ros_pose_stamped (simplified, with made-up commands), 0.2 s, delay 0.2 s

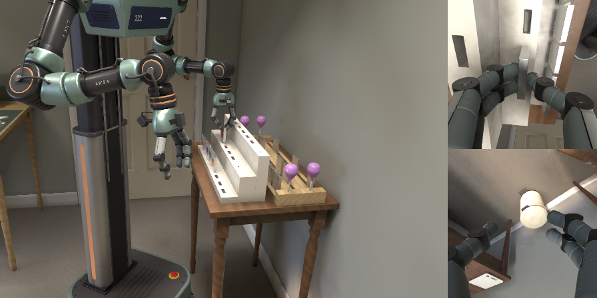R 411 -338 265, 21 0 -98, 0 100 0, 56, tips 0 -37 145, 12 36 146, -12 36 146. L 275 293 169, 5 3 -100, -80 -60 -6, 5, tips 0 12 145, 12 -11 147, -12 -11 147. Base. Camera 809 -1025 630, -34 86 -37, 92 39 6
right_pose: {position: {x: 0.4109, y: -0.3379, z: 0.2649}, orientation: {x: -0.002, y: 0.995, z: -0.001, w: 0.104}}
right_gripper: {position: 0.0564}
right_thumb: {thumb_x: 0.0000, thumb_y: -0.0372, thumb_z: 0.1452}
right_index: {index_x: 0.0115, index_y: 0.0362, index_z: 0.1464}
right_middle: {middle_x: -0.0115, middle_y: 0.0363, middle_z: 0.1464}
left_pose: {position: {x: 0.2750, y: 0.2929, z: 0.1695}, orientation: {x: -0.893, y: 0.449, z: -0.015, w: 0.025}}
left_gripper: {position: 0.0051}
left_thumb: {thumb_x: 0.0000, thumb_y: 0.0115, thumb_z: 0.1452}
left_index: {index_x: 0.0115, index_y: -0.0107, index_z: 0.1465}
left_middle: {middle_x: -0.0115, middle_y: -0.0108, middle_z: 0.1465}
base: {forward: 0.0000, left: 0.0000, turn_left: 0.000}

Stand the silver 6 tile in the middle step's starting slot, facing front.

right_pose: {position: {x: 0.4110, y: -0.3379, z: 0.2648}, orientation: {x: -0.002, y: 0.995, z: -0.001, w: 0.104}}
right_gripper: {position: 0.0565}
right_thumb: {thumb_x: 0.0000, thumb_y: -0.0375, thumb_z: 0.1447}
right_index: {index_x: 0.0115, index_y: 0.0365, index_z: 0.1462}
right_middle: {middle_x: -0.0115, middle_y: 0.0365, middle_z: 0.1462}
left_pose: {position: {x: 0.2748, y: 0.2921, z: 0.1624}, orientation: {x: -0.893, y: 0.449, z: -0.015, w: 0.025}}
left_gripper: {position: 0.0088}
left_thumb: {thumb_x: 0.0000, thumb_y: 0.0140, thumb_z: 0.1454}
left_index: {index_x: 0.0115, index_y: -0.0129, index_z: 0.1468}
left_middle: {middle_x: -0.0115, middle_y: -0.0131, middle_z: 0.1468}
